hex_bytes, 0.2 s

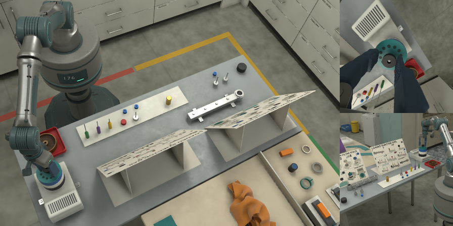R -363 1265 474, 1 100 0, -90 0 43, 43. Base. Camera 1444, 8 86 50, 100 -9 0

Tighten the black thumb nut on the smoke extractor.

80A7F77F980480A796F3C800800800
